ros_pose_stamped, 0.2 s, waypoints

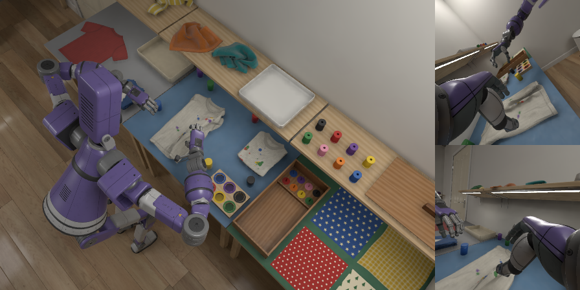R 446 -124 932, 17 64 -75, 80 35 48, 58, tips 15 10 125, 21 83 125, 4 83 126, -13 83 122. L 409 146 886, 18 -31 -93, -19 92 -34, 58, tips 15 -11 124, 21 -83 125, 4 -83 125, -13 -83 122. Base. Camera -35 -779 2353, 33 33 -88, 71 -70 1
right_pose: {position: {x: 0.4462, y: -0.1237, z: 0.9317}, orientation: {x: -0.456, y: -0.816, z: -0.345, w: 0.087}}
right_gripper: {position: 0.0578}
right_thumb: {thumb_x: 0.0149, thumb_y: 0.0104, thumb_z: 0.1245}
right_index: {index_x: 0.0208, index_y: 0.0831, index_z: 0.1253}
right_middle: {middle_x: 0.0037, middle_y: 0.0834, middle_z: 0.1255}
right_ring: {ring_x: -0.0126, ring_y: 0.0835, ring_z: 0.1220}
left_pose: {position: {x: 0.4087, y: 0.1458, z: 0.8863}, orientation: {x: -0.111, y: 0.977, z: -0.166, w: 0.071}}
left_gripper: {position: 0.0575}
left_thumb: {thumb_x: 0.0148, thumb_y: -0.0105, thumb_z: 0.1243}
left_index: {index_x: 0.0210, index_y: -0.0831, index_z: 0.1254}
left_middle: {middle_x: 0.0041, middle_y: -0.0830, middle_z: 0.1250}
left_ring: {ring_x: -0.0126, ring_y: -0.0835, ring_z: 0.1217}
base: {forward: 0.0000, left: 0.0000, turn_left: 0.000}

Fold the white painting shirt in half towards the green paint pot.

right_gripper: {position: 0.0581}
right_thumb: {thumb_x: 0.0154, thumb_y: 0.0101, thumb_z: 0.1245}
right_index: {index_x: 0.0208, index_y: 0.0832, index_z: 0.1253}
right_middle: {middle_x: 0.0037, middle_y: 0.0835, middle_z: 0.1255}
right_ring: {ring_x: -0.0125, ring_y: 0.0829, ring_z: 0.1219}
left_pose: {position: {x: 0.4022, y: 0.1404, z: 0.8907}, orientation: {x: -0.124, y: 0.975, z: -0.182, w: 0.036}}
left_gripper: {position: 0.0577}
left_thumb: {thumb_x: 0.0148, thumb_y: -0.0104, thumb_z: 0.1243}
left_index: {index_x: 0.0209, index_y: -0.0833, index_z: 0.1254}
left_middle: {middle_x: 0.0041, middle_y: -0.0831, middle_z: 0.1249}
left_ring: {ring_x: -0.0126, ring_y: -0.0837, ring_z: 0.1217}
base: {forward: 0.0001, left: 0.0000, turn_left: 0.000}
